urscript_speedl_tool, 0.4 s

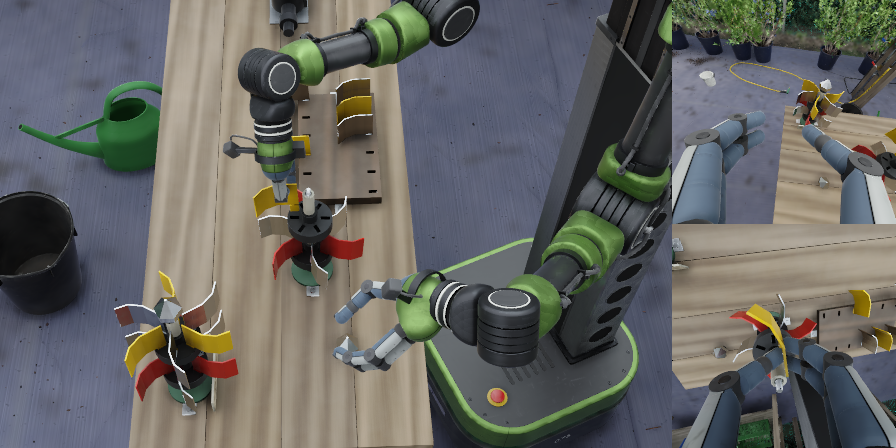R -96 1291 971, 6 99 13, 0 -13 99, 0, tips 0 -7 144, 12 6 147, -12 7 146. L 8 1119 596, -83 56 -6, -7 0 100, 40, tips 0 29 145, 12 -28 147, -12 -28 147. Base. Camera 1543, 0 82 57, 100 1 0

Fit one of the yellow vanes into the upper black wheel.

speedl(in_tool([0.000, -0.004, 0.002, 0.01, 0.01, 0.01]), a=5) # right
rq_move(255) # right
set_thumb([0.000, 0.000, 0.000]) # right
set_index([0.000, 0.000, 0.000]) # right
set_middle([0.000, 0.000, 0.000]) # right
speedl(in_tool([0.000, 0.000, 0.000, 0.00, 0.00, 0.00]), a=5) # left
rq_move(175) # left
set_thumb([0.000, 0.000, 0.000]) # left
set_index([0.000, 0.000, 0.000]) # left
set_middle([0.000, 0.000, 0.000]) # left
set_base([0.000, 0.000, 0.000])
